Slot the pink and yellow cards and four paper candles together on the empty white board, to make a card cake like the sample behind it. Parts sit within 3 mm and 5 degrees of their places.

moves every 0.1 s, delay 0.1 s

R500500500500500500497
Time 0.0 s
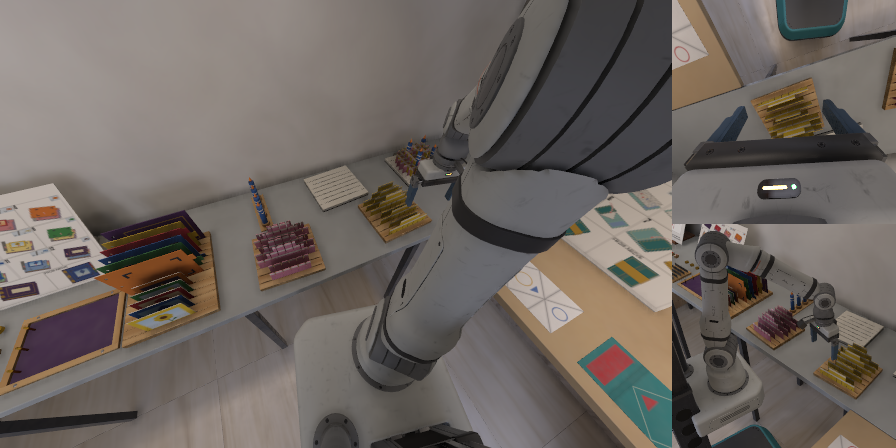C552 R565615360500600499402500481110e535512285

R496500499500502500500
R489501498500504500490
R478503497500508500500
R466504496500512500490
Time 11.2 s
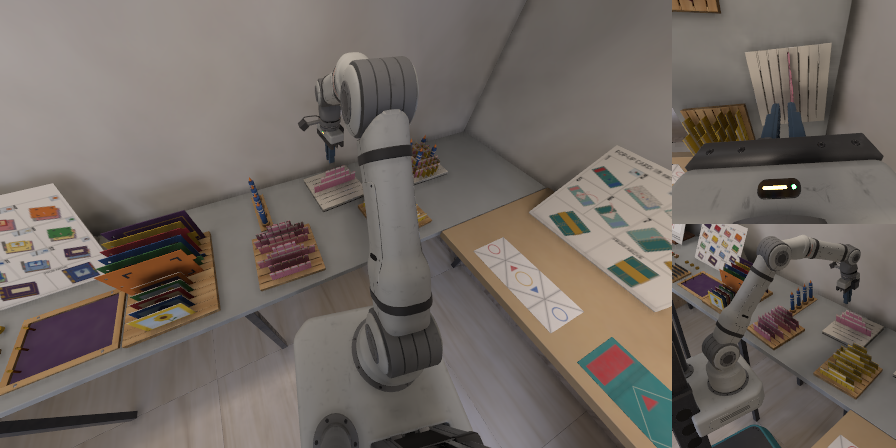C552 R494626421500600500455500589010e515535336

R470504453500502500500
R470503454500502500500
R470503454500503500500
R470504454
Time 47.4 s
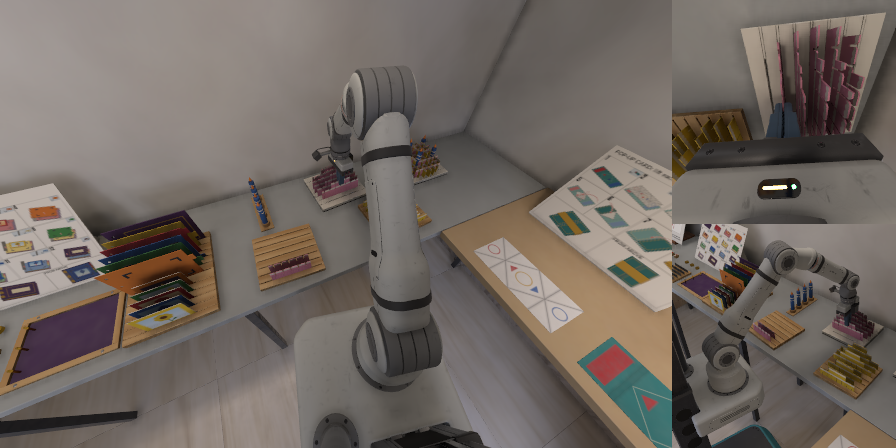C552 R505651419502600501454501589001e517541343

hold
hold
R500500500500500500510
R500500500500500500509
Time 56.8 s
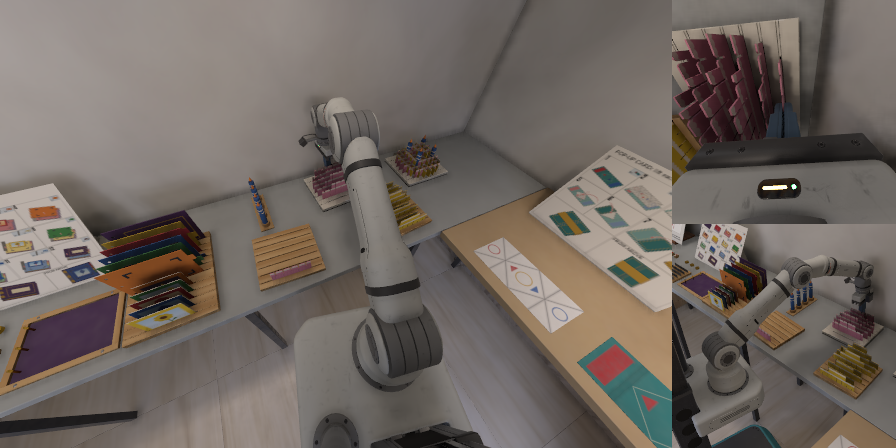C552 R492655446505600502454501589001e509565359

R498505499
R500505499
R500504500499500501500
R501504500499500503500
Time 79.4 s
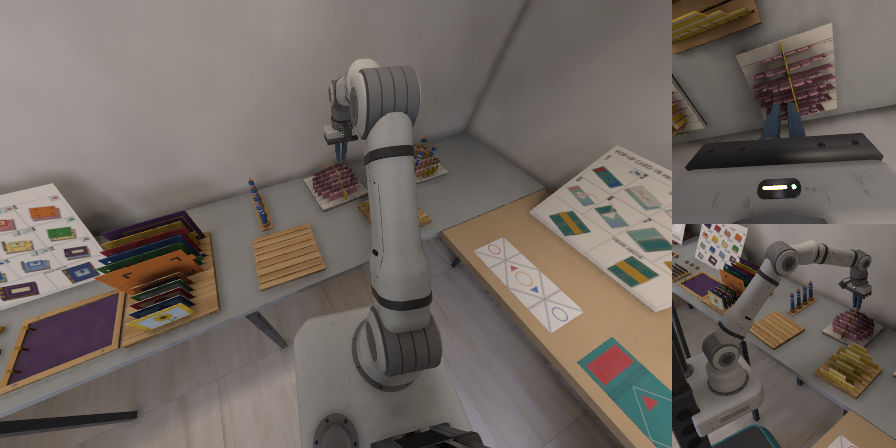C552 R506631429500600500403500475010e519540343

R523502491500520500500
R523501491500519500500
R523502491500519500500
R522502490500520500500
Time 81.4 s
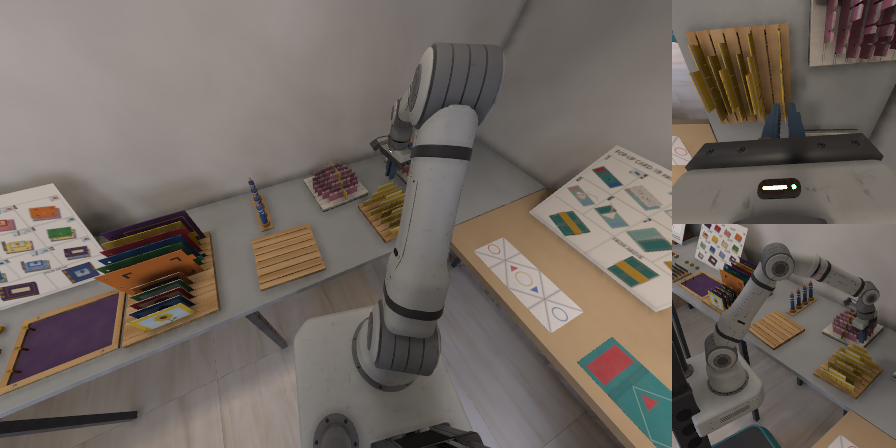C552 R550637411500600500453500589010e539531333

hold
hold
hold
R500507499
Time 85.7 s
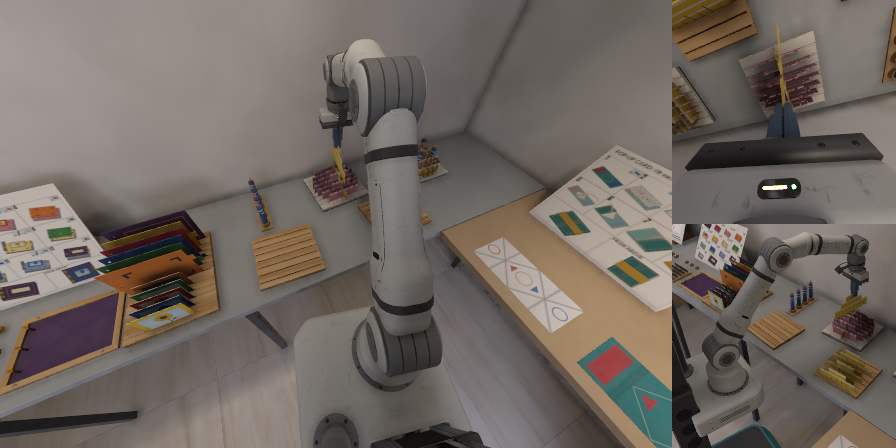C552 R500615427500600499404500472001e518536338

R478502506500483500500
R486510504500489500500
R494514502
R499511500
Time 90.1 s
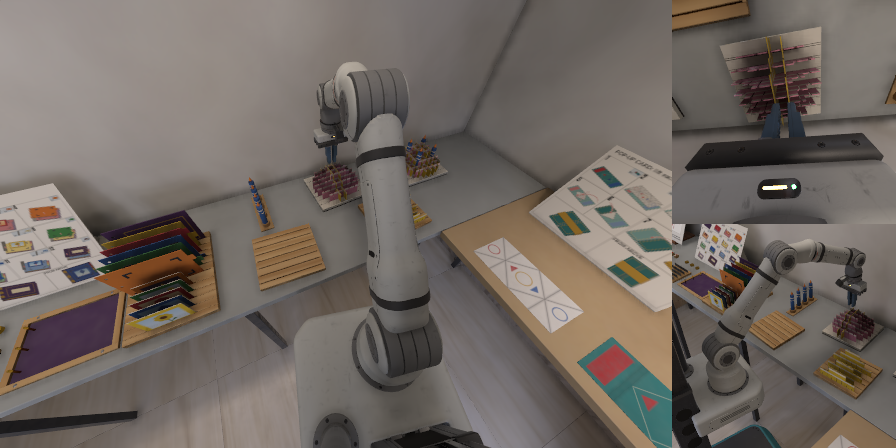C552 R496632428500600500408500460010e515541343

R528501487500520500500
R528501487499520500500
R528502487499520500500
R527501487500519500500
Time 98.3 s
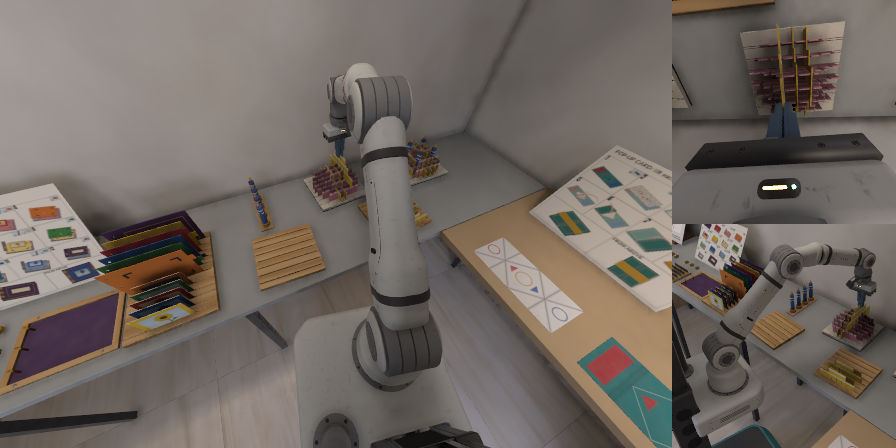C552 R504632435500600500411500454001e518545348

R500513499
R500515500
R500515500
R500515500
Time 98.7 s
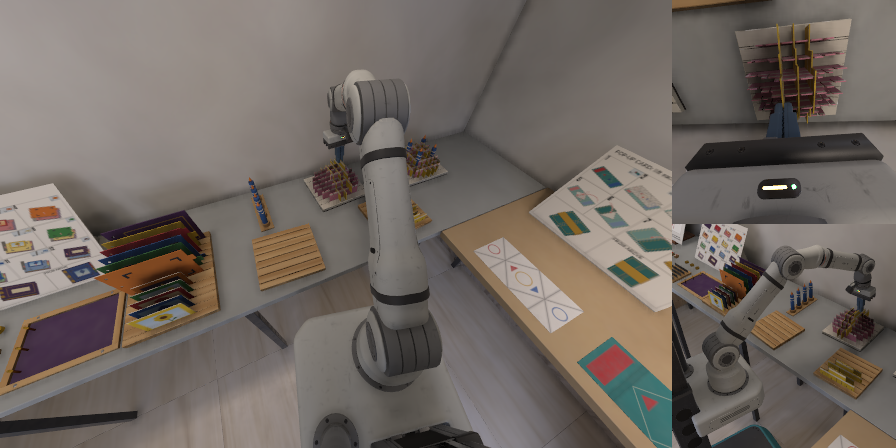C552 R504638435500600500411500454001e518547349

R500513499
R500512499
R500508500
hold
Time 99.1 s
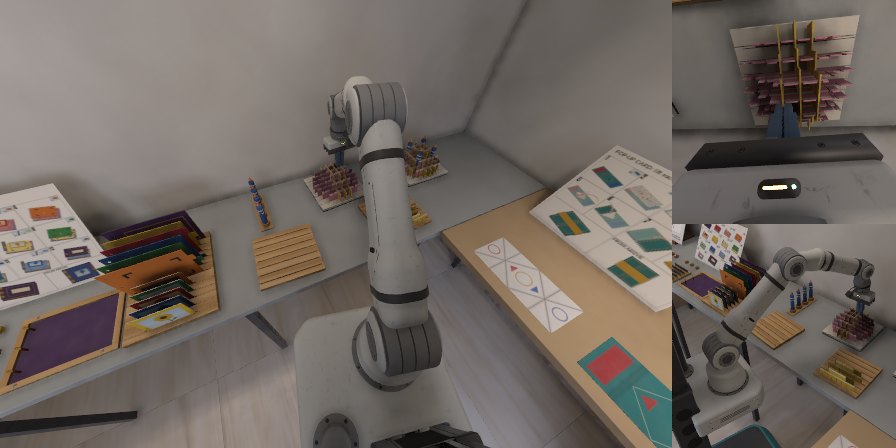C552 R504644435500600500411500454001e517549350

hold
R501500499500500500510
R501500499500500500509
hold
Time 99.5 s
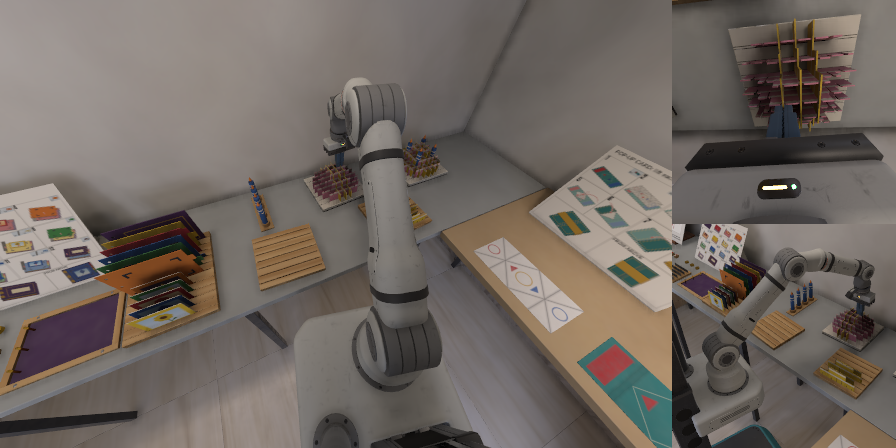C552 R504644435500600500411500454001e517549351

hold
hold
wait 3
R500492500
R500482500
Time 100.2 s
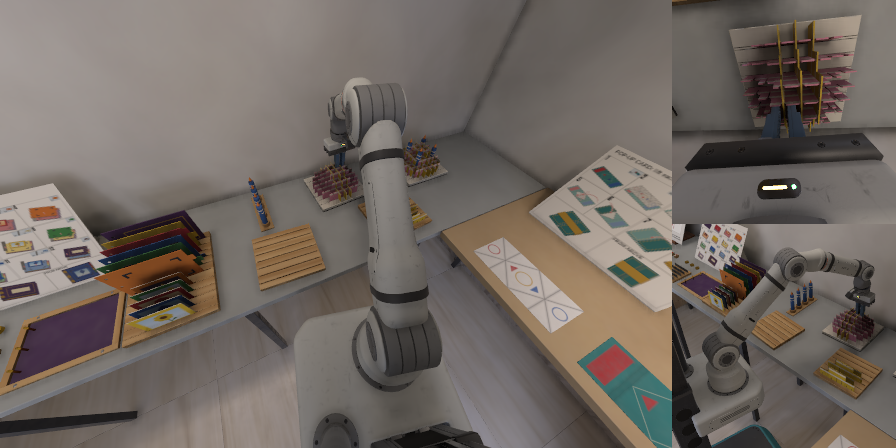C552 R504644435501600500411500454010e517549351

R504470497500503500500
R510465492500507500500
R517474486500513500500
R522489481500517500500
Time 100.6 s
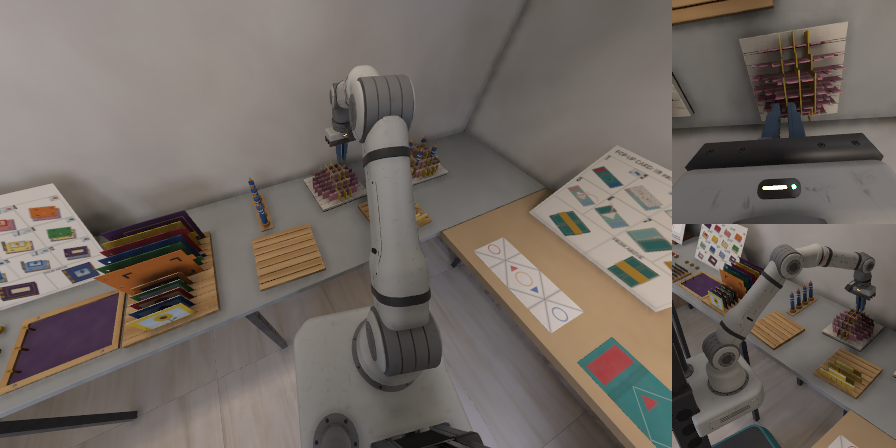C552 R506633433500600500408500460010e519545347

R525500480500519500500
R527503480500520500500
R526504479499520500500
R526504479499520500500
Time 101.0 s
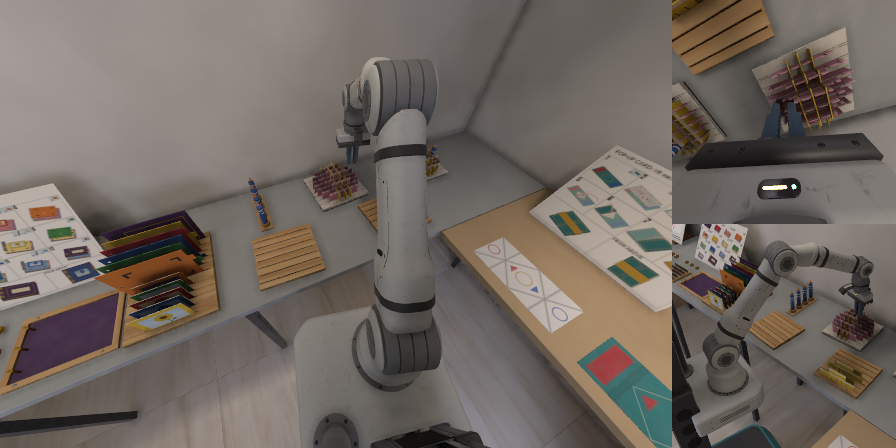C552 R517632425501600500401501486010e523537341

R525504479500520500500
R526504479500520500500
R526504479500519500500
R526505480500519500500
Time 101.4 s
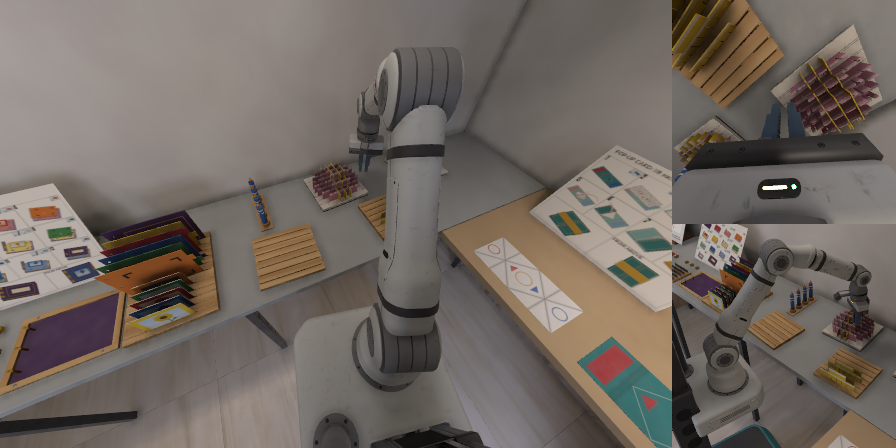C552 R527634416500600500401500514010e528533335

R526504479500520500500
R525504479500520500500
R526504479499519500500
R526504480499519500500
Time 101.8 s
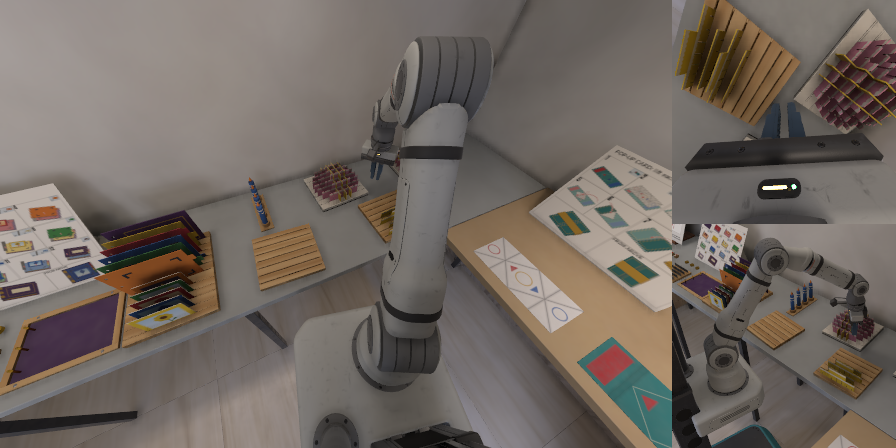C552 R537636408500600500409500541010e532529330

R526504480500520500500
R525505479500520500500
R525504479500519500500
R526505480500519500500
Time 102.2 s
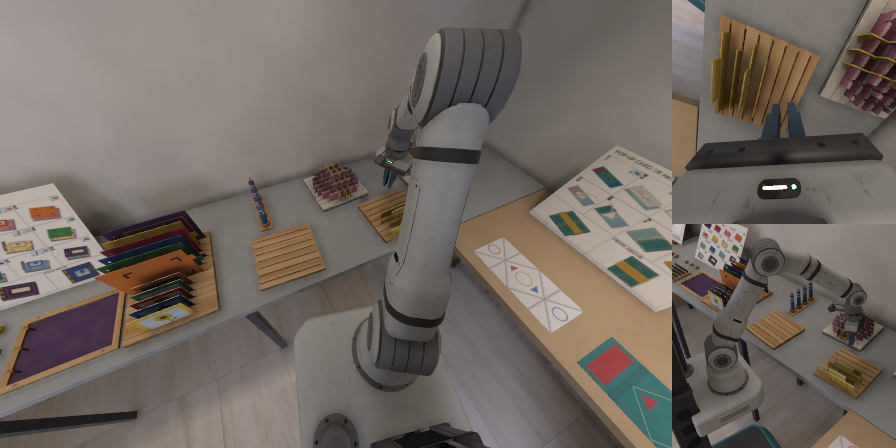C552 R548638399500600500423500564010e537526325

R526504480500520500500
R526505479500520500500
R524509480499518500500
R521513483499515499500
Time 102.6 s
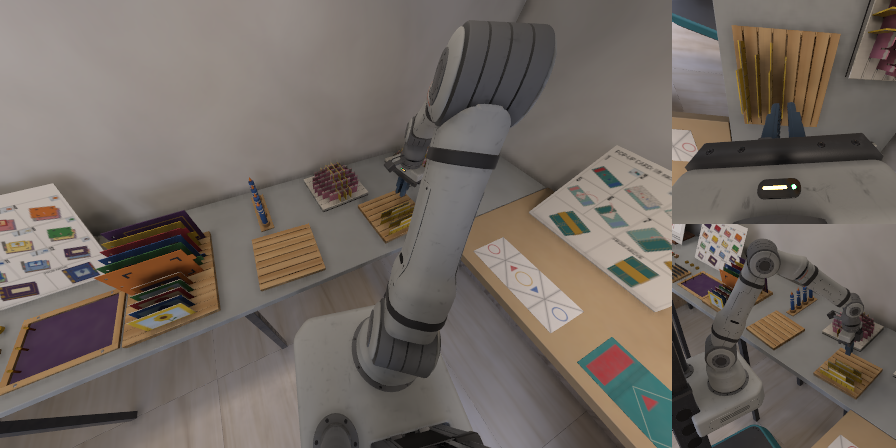C552 R558640391499600500444500583010e541524321

R513516490500510499500
R505517496
R501511499500501500500
hold
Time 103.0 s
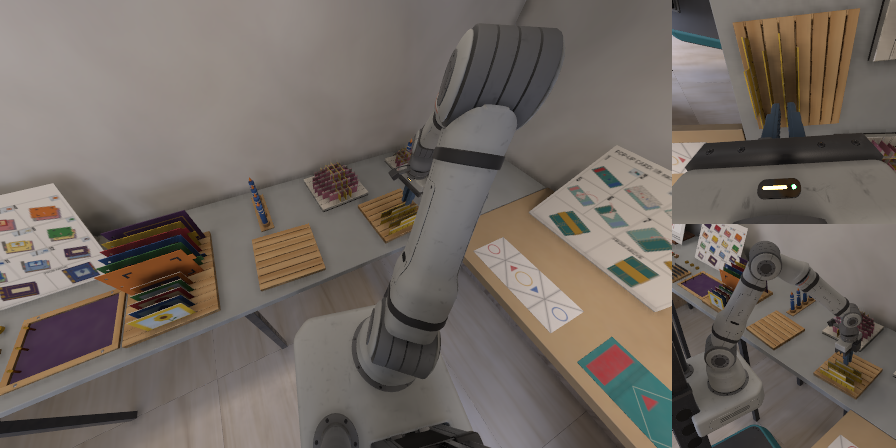C552 R563646387500600500454500589010e544525321

hold
hold
R499507501
R499514500
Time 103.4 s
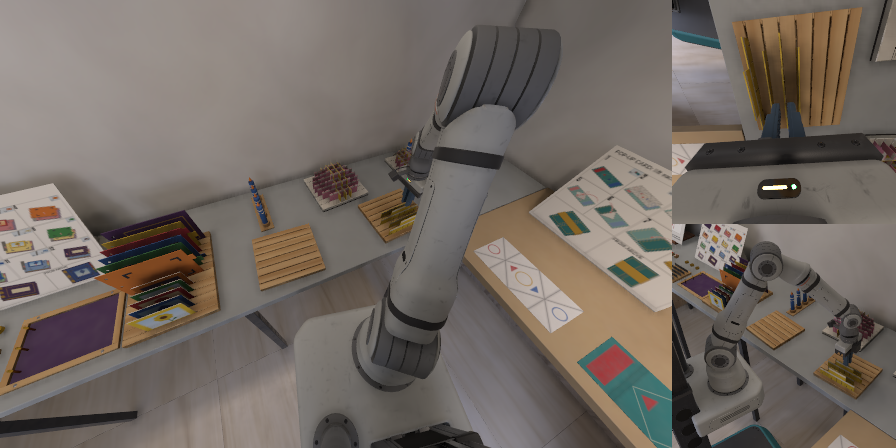C552 R563647387500600500454500589010e544525322

R499517500
R500515500
R500509500
hold
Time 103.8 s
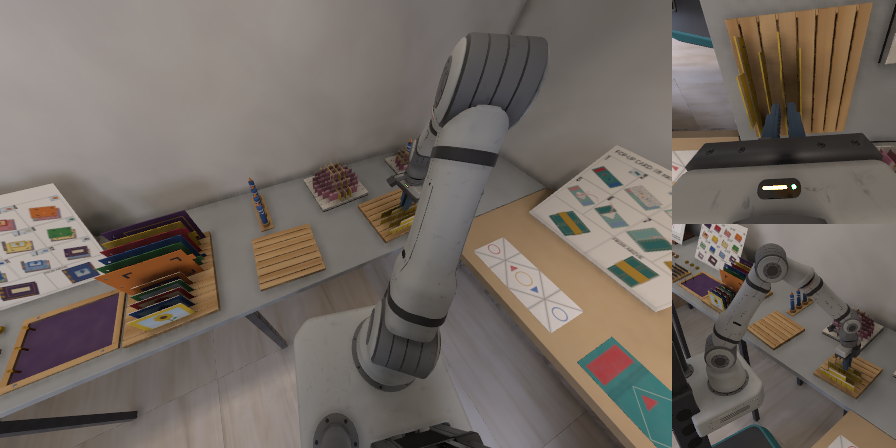C552 R562653387500600499454501589010e545527326

hold
R500500499500500500490
hold
R500500500
hold
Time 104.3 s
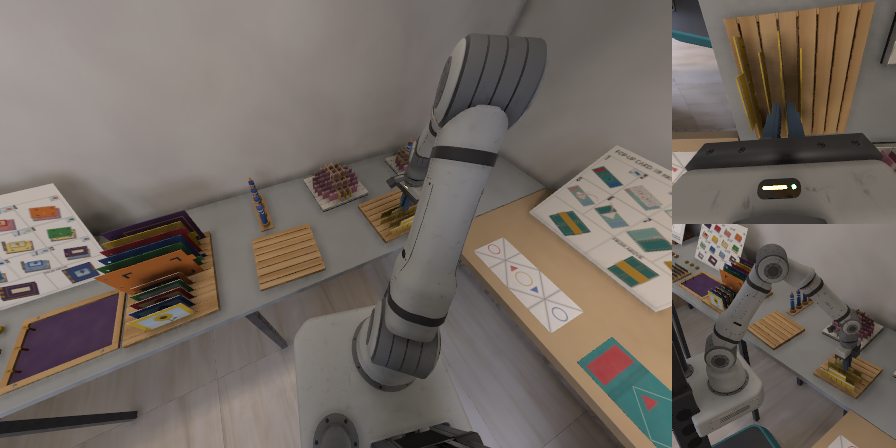C552 R562654387500600499454500589004e545528326

hold
hold
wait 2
R500492500
R500482500
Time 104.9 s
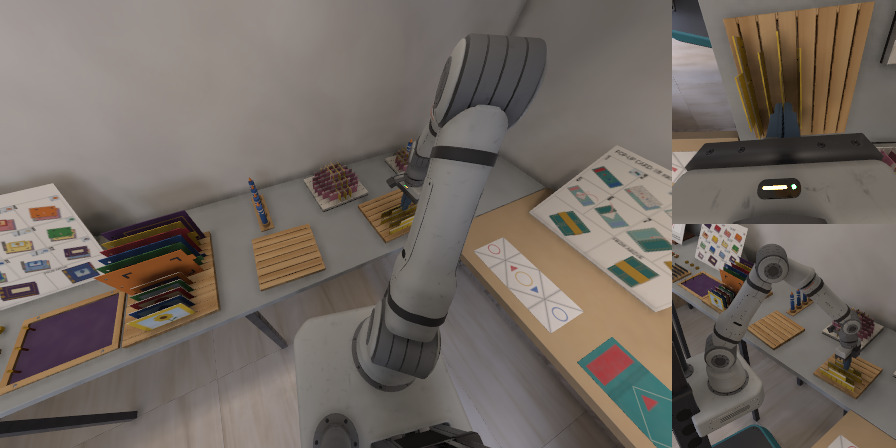C552 R562654387500600499454500589001e545528326

R499468501500499500500
R496460502500497500500
R486459506500492500500
R477464511500487500500
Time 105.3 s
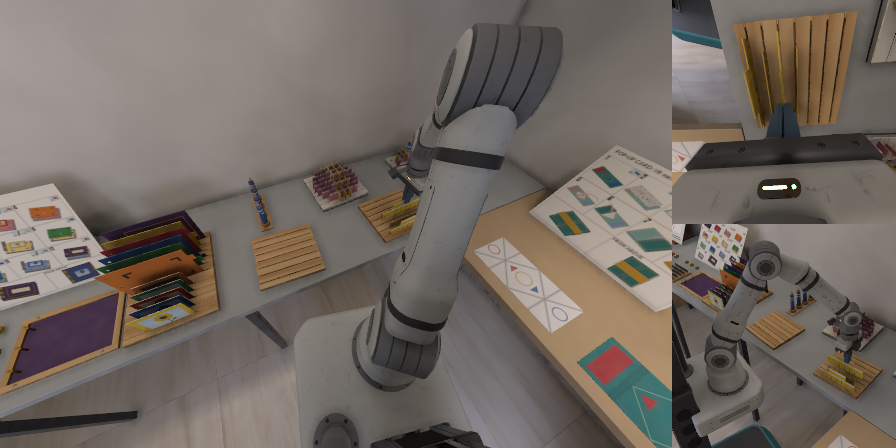C552 R562643388500600500453500588001e543524320

R471475515500483500500
R469484517500481500500
R468489517500480500500
R467489517500480500500
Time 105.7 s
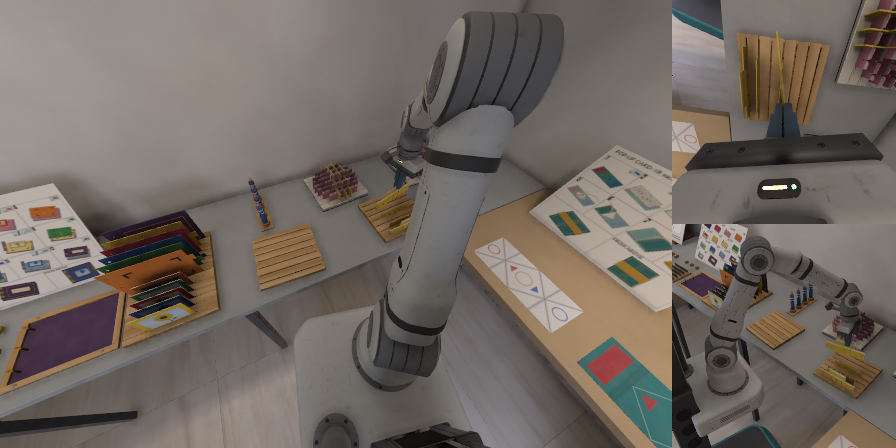C552 R551631393500600500435500576001e538522317

R467488517500480501500
R467488517500481501500
R468488517500481500500
R468488517500481500500
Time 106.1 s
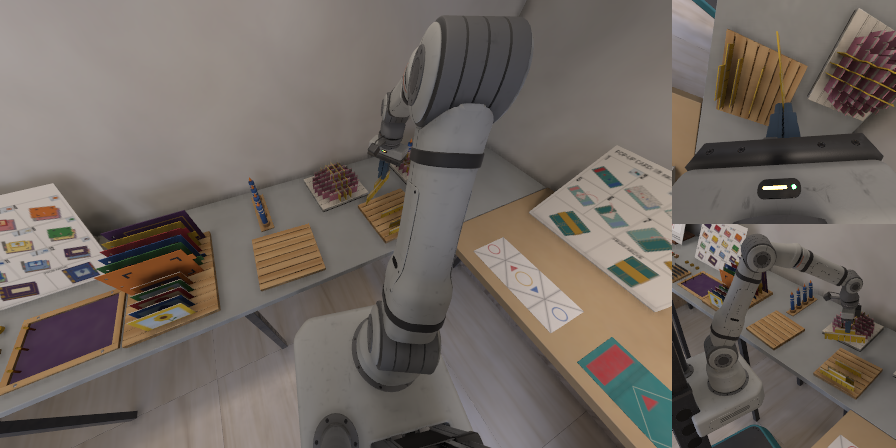C552 R538627400500600500416500555001e533523320

R468488516500480500500
R468489516500480500500
R467488517500480500500
R467489517500481501500
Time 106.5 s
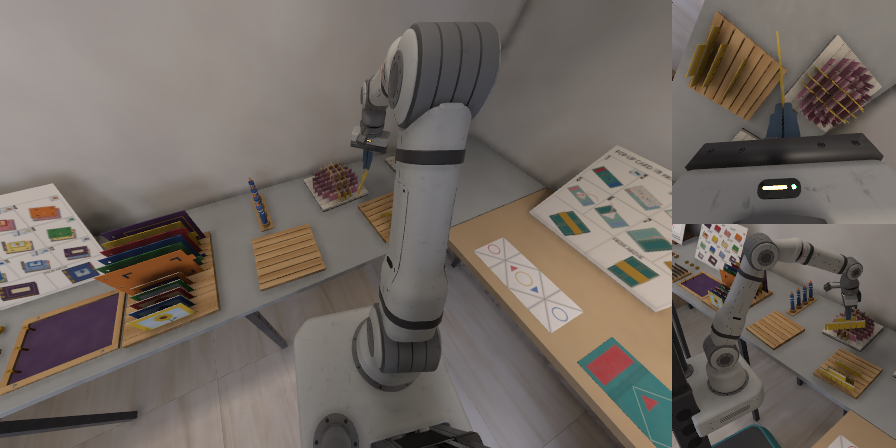C552 R525622407501600500404501529001e528525323

R468488517500481501500
R468488516500481500500
R468488517500480500500
R467489517500480500500
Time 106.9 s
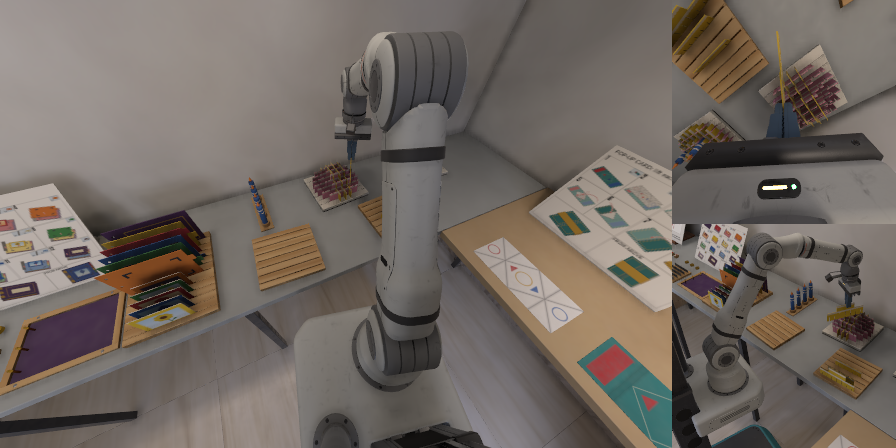C552 R512617414500600499400500503001e523528328

R468489517500481500500
R468489516500481500500
R468492516501481501500
R469498516501481501500
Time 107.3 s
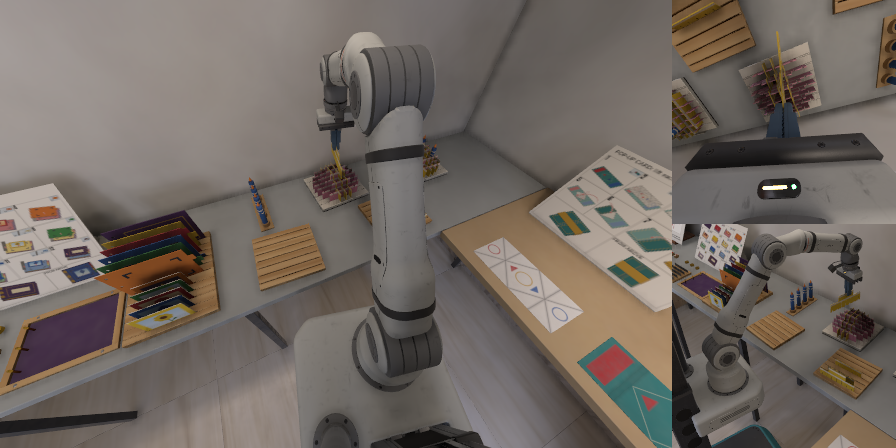C552 R499612421501600499403501475001e517532333

R475514513500485500500
R484530509500490500500
R493540504
R498539500
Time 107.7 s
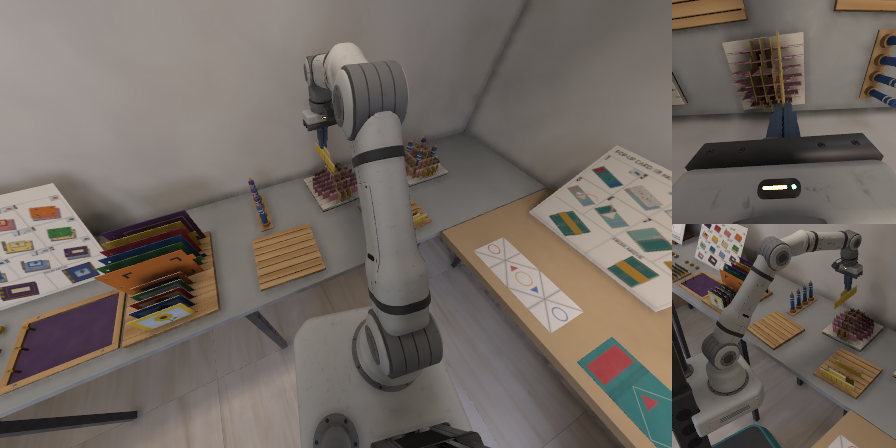C552 R489617426501600499411500455001e512538339

R500531499
R500523500
R501511500
R500504500
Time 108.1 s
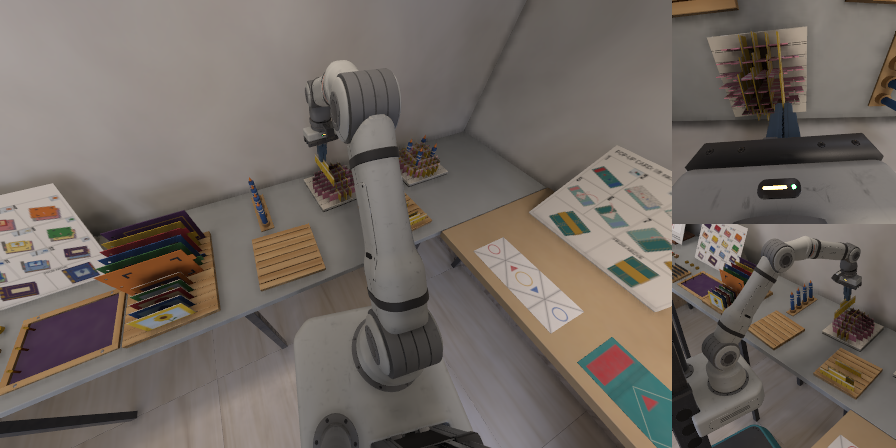C552 R488631427500600499411500454001e511541342

hold
hold
R501504500
R501508500
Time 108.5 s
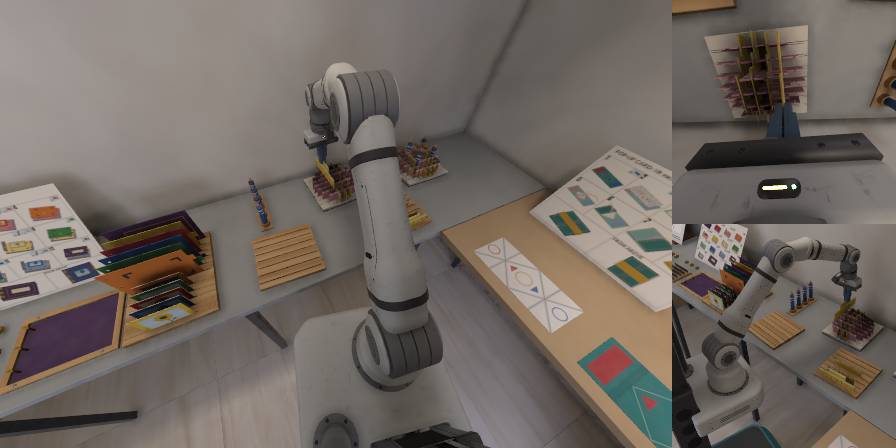C552 R488632427500600500411500454001e511542343

R501513500
R500516500
R500519499
R500520499
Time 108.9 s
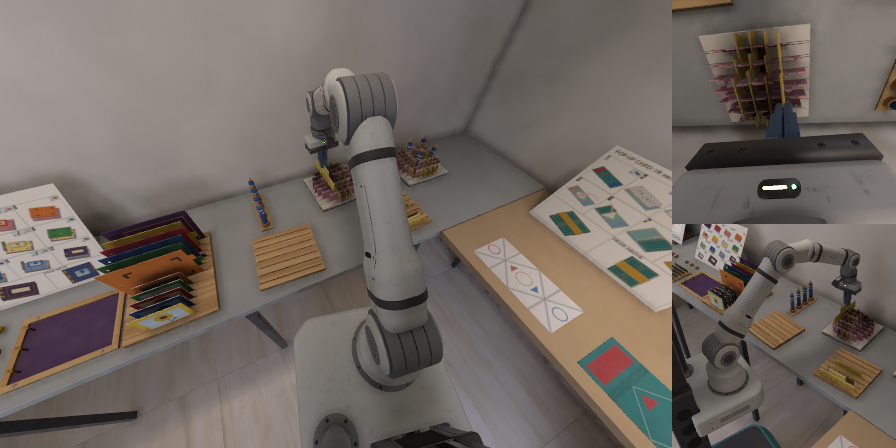C552 R488638427500600499411500454001e511543344

R500518500
R500516500
R500515500
R500515499
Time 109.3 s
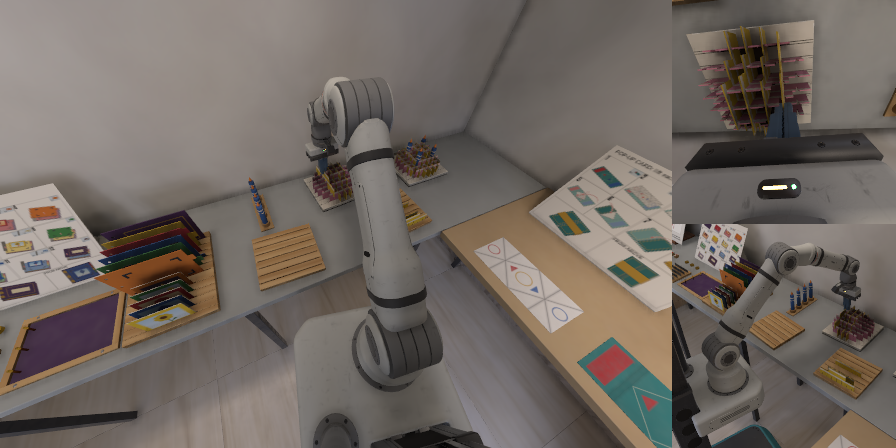C552 R488645427500600499411500454001e510546346

R500514500
R500512500
R501508500
hold
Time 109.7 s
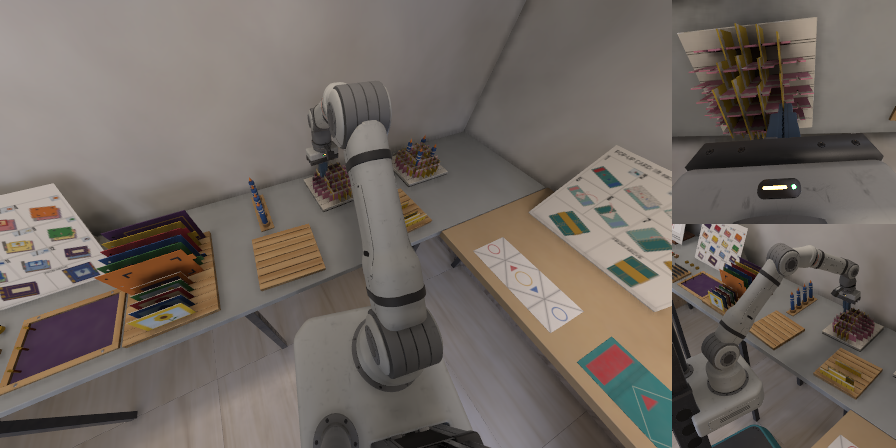C552 R488650427500600500411500454001e510547348

hold
R500500499
hold
R500500499500500500510
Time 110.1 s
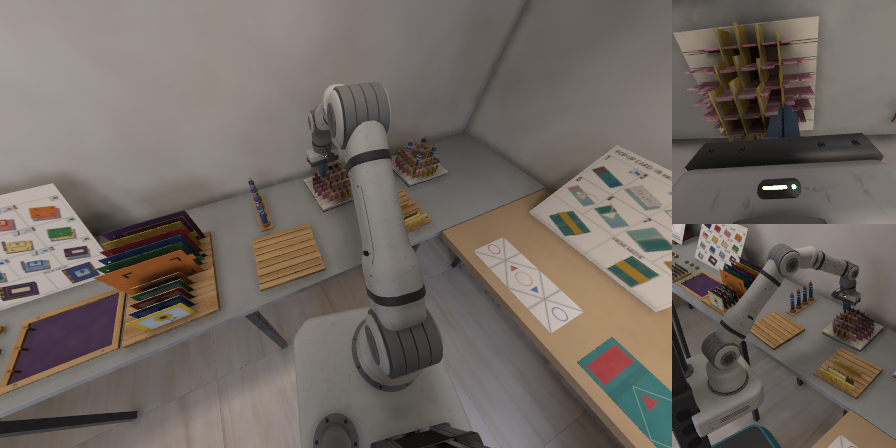C552 R488651427500600500411500454001e510548348

R500500499500500500509
hold
hold
hold
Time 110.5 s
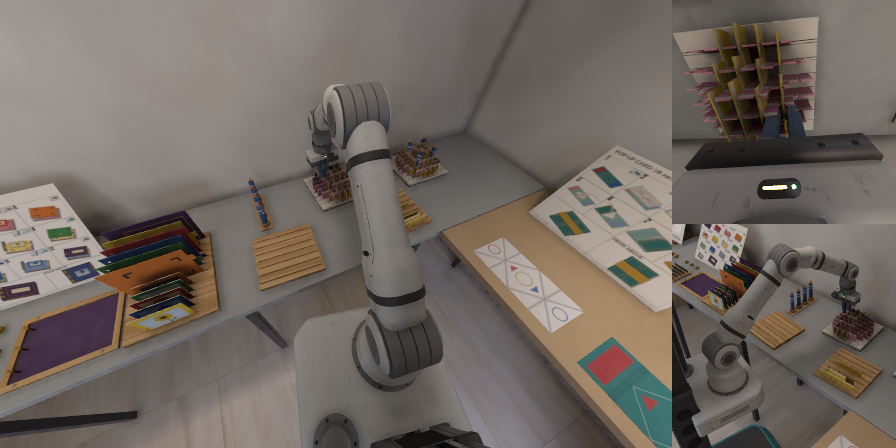C552 R488651426500600500411500454010e510548348

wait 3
R500492500
R500482500
R500468500
R501459499
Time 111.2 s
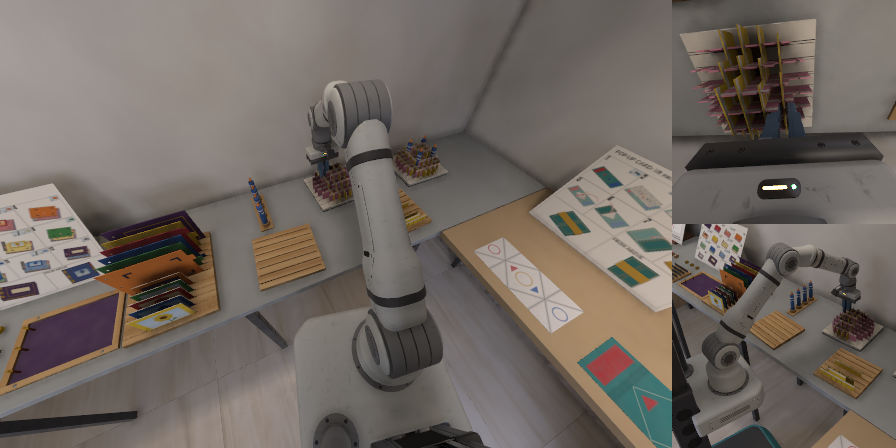C552 R488646426500600500411500454010e510547347

R507455496500503500500
R515459491500508500500
R525475485500514500500
R531491480499518500500
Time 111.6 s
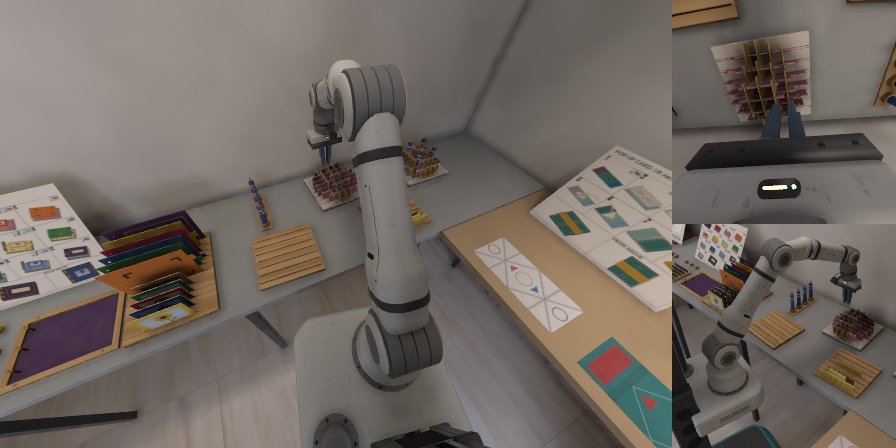C552 R492629424500600500408500461010e513540341

R535502478499519500500
R535504478500519500500
R535506478500520500500
R535506478500520500500
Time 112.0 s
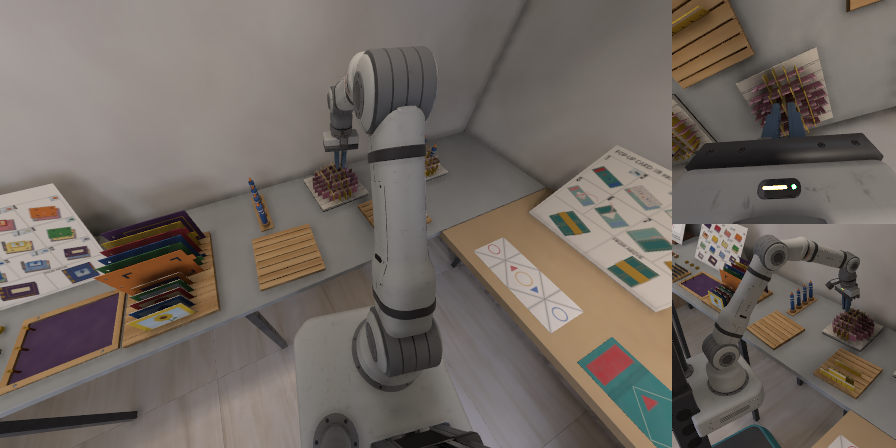C552 R506630415500600500401500486010e519532334

R536506478500520500500
R535505478500519499500
R535505478499519499500
R535506478499519500500
